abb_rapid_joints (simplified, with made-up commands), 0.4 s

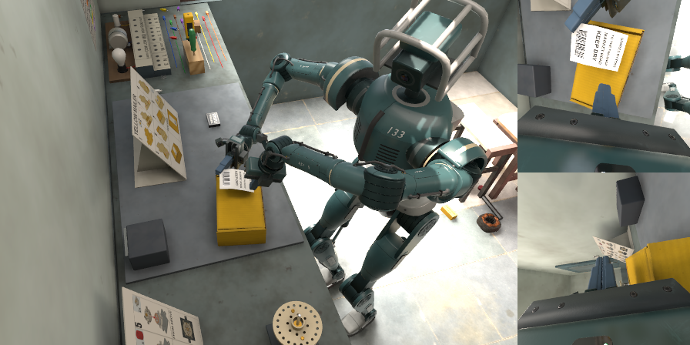R joints 22 72 -53 112 75 23 75, 508 -249 151, 84 54 4, 6 -1 -100, 0. L joints 113 3 -112 90 105 -51 -32, 457 -116 188, 20 -32 -93, -88 36 -31, 0. Torso joints 427. Base. Camera 862 592 1148, -34 -58 -74, -87 49 2
T_ROB_R: MoveAbsJ [21.9,72.2,-53.0,111.6,75.1,23.1,75.3], v10, fine, tool0;
T_ROB_R: g_MoveTo 0.0;
T_ROB_L: MoveAbsJ [113.2,3.3,-111.6,89.8,105.2,-50.9,-31.9], v10, fine, tool0;
T_ROB_L: g_MoveTo 0.0;
Set_torso [426.6];
Set_base [0.0,0.0,0.0];

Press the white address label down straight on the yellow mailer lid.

T_ROB_R: MoveAbsJ [21.6,68.4,-55.4,107.3,70.8,25.0,76.7], v80, fine, tool0;
T_ROB_L: MoveAbsJ [111.4,-3.3,-113.3,88.4,100.5,-47.3,-27.6], v150, fine, tool0;
T_ROB_L: g_MoveTo 0.2;
